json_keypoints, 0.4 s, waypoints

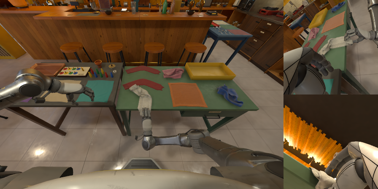R 512 -19 797, 99 5 -15, 15 1 99, 28, tips 15 27 134, 25 70 135, 6 71 135, -11 71 132. L 461 343 1000, 0 0 -100, -50 87 0, 69, tips 12 -8 134, 25 -94 135, 7 -93 135, -11 -94 131. Base. Head 0 50. Camera 131 2 1457, 64 0 -77, 0 -100 0
{"right": {"points": [393.4, -24.6, 814.6, 508.4, -18.8, 773.1, 515.5, -18.3, 820.1], "thumb": [14.7, 27.0, 133.9], "index": [24.9, 70.4, 135.5], "middle": [6.4, 71.0, 135.1], "ring": [-11.4, 71.0, 131.5]}, "left": {"points": [460.7, 342.6, 1119.7, 438.9, 381.6, 999.7, 483.2, 304.1, 999.7], "thumb": [11.6, -8.1, 134.1], "index": [25.0, -93.7, 135.5], "middle": [6.6, -93.4, 135.4], "ring": [-11.5, -94.2, 131.4]}, "base": [0.0, 0.0, 0.000], "head": [-0.002, 0.871]}

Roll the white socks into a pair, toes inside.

{"right": {"points": [394.4, -24.3, 821.9, 509.2, -18.5, 783.3, 515.5, -18.1, 818.2], "thumb": [15.9, 33.1, 133.9], "index": [24.9, 64.9, 135.5], "middle": [6.4, 64.6, 135.1], "ring": [-11.4, 65.5, 131.5]}, "left": {"points": [460.5, 342.6, 1119.8, 438.7, 381.6, 999.8, 483.0, 304.0, 999.8], "thumb": [11.4, -7.7, 134.0], "index": [25.0, -94.1, 135.5], "middle": [6.5, -93.3, 135.5], "ring": [-11.4, -94.7, 131.3]}, "base": [-0.1, 0.0, 0.000]}
